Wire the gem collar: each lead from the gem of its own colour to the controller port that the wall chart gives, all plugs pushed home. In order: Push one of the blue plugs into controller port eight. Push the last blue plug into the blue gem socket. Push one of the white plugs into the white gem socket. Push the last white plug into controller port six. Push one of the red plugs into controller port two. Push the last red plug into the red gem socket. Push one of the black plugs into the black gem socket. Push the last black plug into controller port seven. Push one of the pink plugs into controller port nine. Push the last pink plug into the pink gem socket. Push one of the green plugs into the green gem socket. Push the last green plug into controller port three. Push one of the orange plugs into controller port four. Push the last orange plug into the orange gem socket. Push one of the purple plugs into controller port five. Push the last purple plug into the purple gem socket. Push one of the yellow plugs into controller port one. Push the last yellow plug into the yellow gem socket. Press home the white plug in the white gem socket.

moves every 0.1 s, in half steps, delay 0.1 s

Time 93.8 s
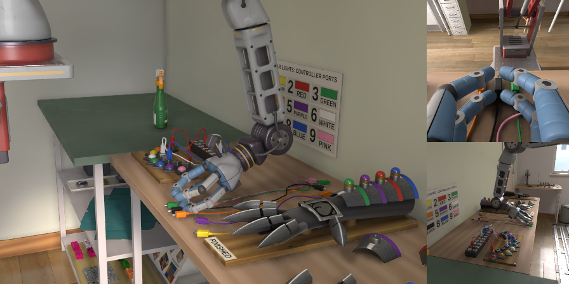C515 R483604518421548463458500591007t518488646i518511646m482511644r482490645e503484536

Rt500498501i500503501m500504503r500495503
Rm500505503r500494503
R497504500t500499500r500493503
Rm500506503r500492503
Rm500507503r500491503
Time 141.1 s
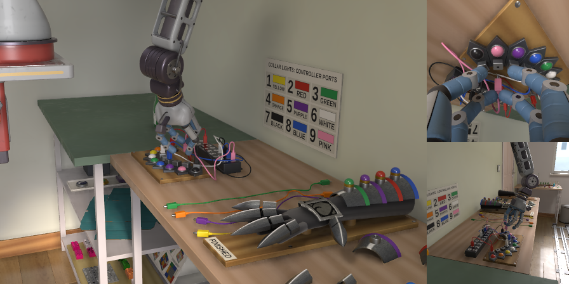C515 R480591577516588545406500534026t518479646i518521647m482508644r482492644e491444558

R502506501
hold
hold
R500506500497500500500
R499512502
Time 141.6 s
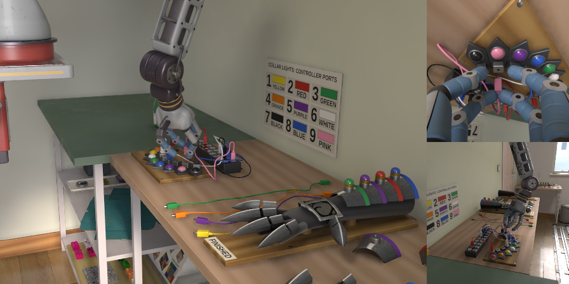C515 R480592578517588545406500534026t518479646i518521647m482508644r482492644e491445559

R499512502497500500500
R500510500
R500510500
R500512500
R500510500
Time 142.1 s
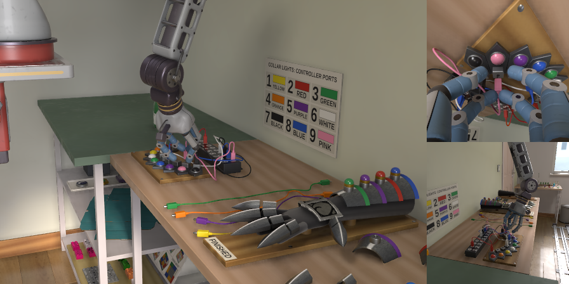C515 R480596578516588544406501534026t518479646i518521647m482508644r482492644e492448560

R500512500
R500516500
R499518502
R499518502
R499522502
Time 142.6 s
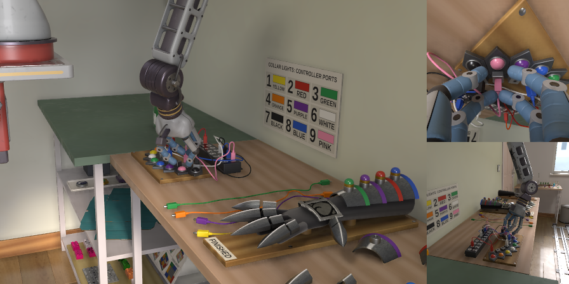C515 R480598578517588544406501534026t518479646i518521647m482508644r482492643e492450560

hold
R499520502
hold
hold
R499510502t500503500i500496500m500508504r500493504
R500502500t500501500i500497499m500505503r500495503
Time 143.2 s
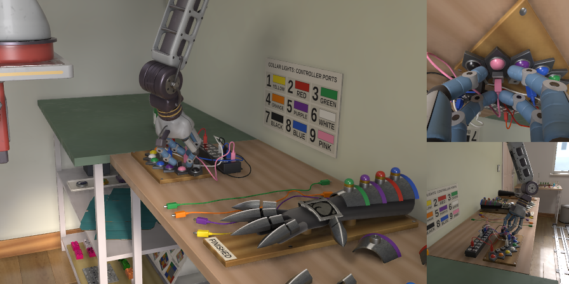C515 R480598578517588545406501534024t518480646i518520647m482508643r482491643e493451560

Rt500507498i500488496m500496500r500504500
R500498500t500505498i500491497m500494498r500506498
R497482492t500504499
R494464482495502503500t500498502i500505503m500506502r500494502
R493444471485504508500t500498502i500506503m500509503r500491503
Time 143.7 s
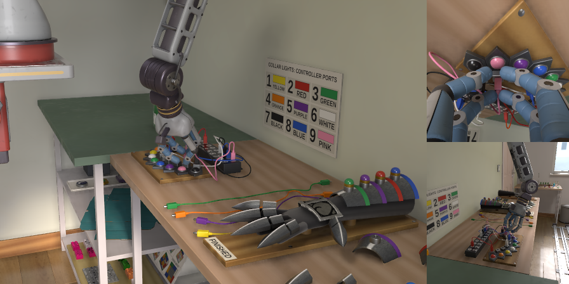C515 R479595576516589543406500534010t518485645i518512645m482509644r482491644e492447559

R497430466474506512500m500508502r500492502
R500436457469508515500
R502452454466510515500
R506470453467510517500
R508484454469512518500
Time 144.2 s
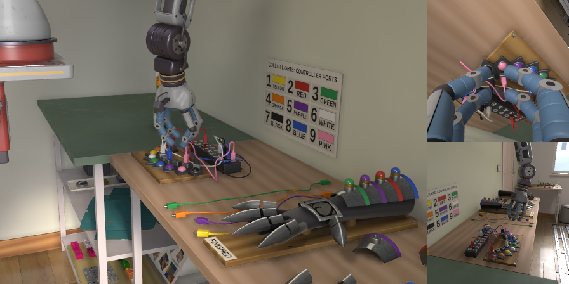C515 R479581564506598518409498541016t518484646i518516647m482517646r482483646e482424556

R509494455469514518500
R508498460467514520500
R508500462469514521500
R508502462472516521500
R509504465472516521500
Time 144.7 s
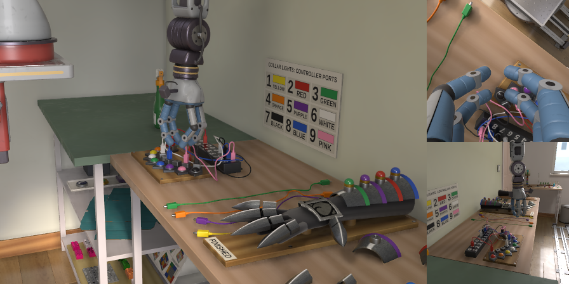C515 R480580553488599491416495554016t518484646i518516647m482517646r482483646e482423555

R510506467472516521500
R509508468472518521500
R507510467473518519500
R509510468475518520500
R509512468476520522500
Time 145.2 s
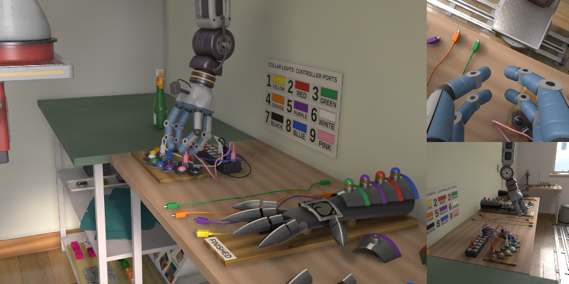C515 R482582543467590472427494568016t518484646i518516647m482517646r482483646e487432555

R508512470476522522500
R508514470476522522500
R509516468478522523500
R509518468480522523500
R510520467480522523500
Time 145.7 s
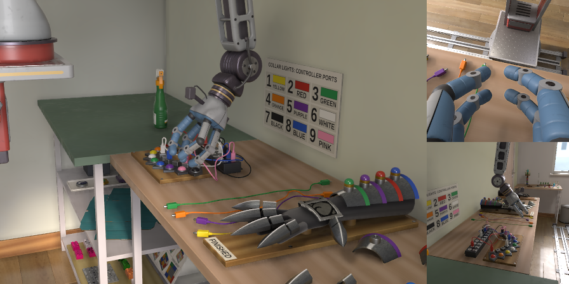C515 R483585535443574465443496582016t518484646i518516647m482517646r482483646e495447550

R510522467480522523500
R510528467483524523500
R507532467483524523500
R505536470485520521500
R500538476489516519500
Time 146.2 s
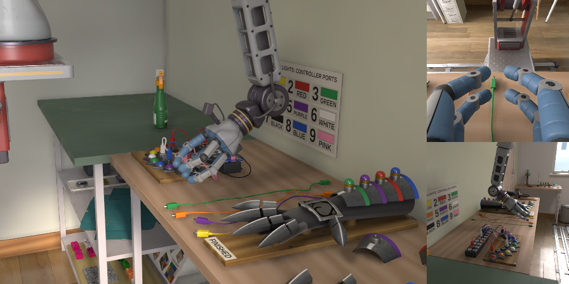C515 R485592527423555468461499592016t518484646i518516647m482517646r482483646e502468540

R494534482494510513500
R492526491496506507500
R494514498
R498506499
hold
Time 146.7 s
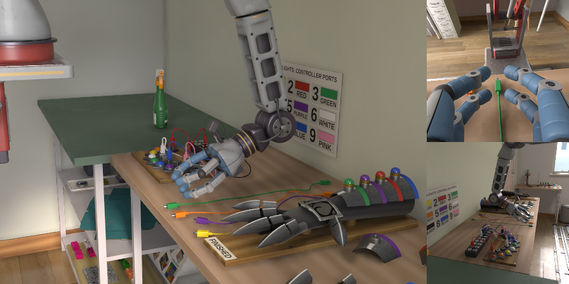C515 R483598524418549471467500594016t518484646i518516647m482517646r482483646e503478537

hold
R493508499500498500500t500502500i500498500m500499500r500501500
R489518498500494500500t500501500i500498500m500498500r500502500
R485528495500494500500t500506498i500490497m500490497r500510497
R487530497500494500500t500501500i500499500m500498500r500502500
R490524497t500504499i500495498m500496499r500504499
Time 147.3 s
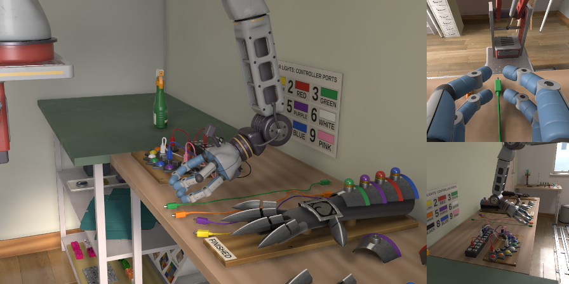C515 R481602524419549468464500593007t518488646i518511645m482512645r482488645e503482538

R496516499t500498501i500504501m500503501r500497501
R498508499i500503501m500502501r500498501
Rr500497501
Rm500503502r500497502
Rm500504502r500496502
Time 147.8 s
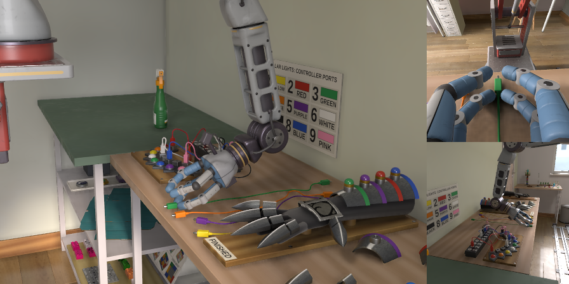C515 R480604523419548467462500593012t518486646i518514646m482511646r482488646e503483539

Rt500493500i500508500m500489496r500511496
R498504499m500484492r500516492
Rm500485493r500514493
Rm499490495r499510495
Rm499490495r499510495
Rm499490495r499510495
Rm499490496r499510496
Rm498490496r499509496
Rm498491496r499509496
Rm498491496r499509496
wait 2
R499482502
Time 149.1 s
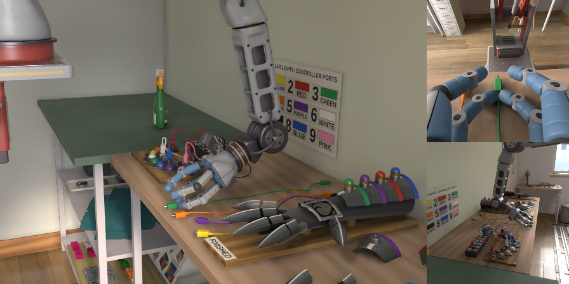C515 R480604523419549467462500593026t518479646i518521646m482508644r482492644e503483538

R497458503500500497500
R495432509503506487500
R491418513508512475500
R487416521509514468500
R485424527509514465500
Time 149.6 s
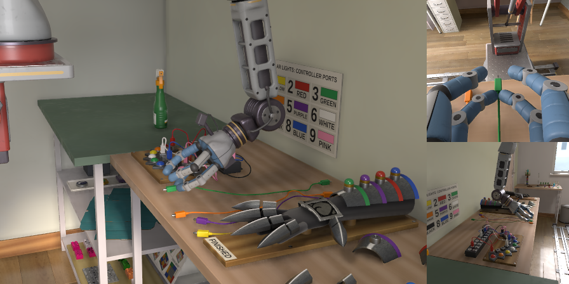C515 R479590525424559473467501595026t518479646i518521646m482508644r482492644e501457538

R484434534509512465500
R483442538509510465500
R481452547507508464500
R478460550508508462500
R477470557508506462500
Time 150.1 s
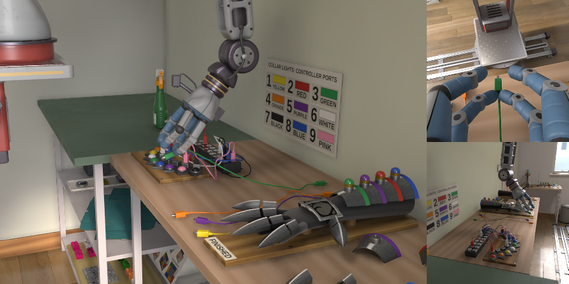C515 R475575536446583484477504597026t518479646i518521646m482508644r482492644e489428542

R478478560510502464500
R478484563510500464500
R478488563510500464500
R478496566510498464500
R477500567510496464500
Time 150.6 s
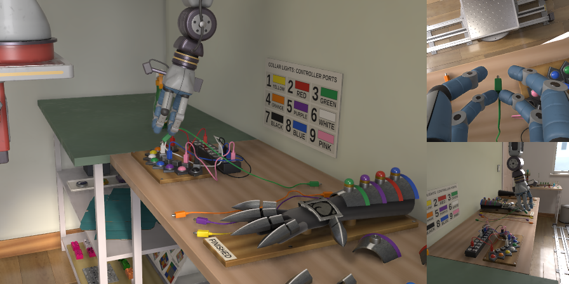C515 R470571552477597492480504598026t518479646i518521646m482508644r482492644e476415556

R477504567510494464500
R476506569511492462500
R480510570513490464500
R479514571513488466500
R479520571515486468500
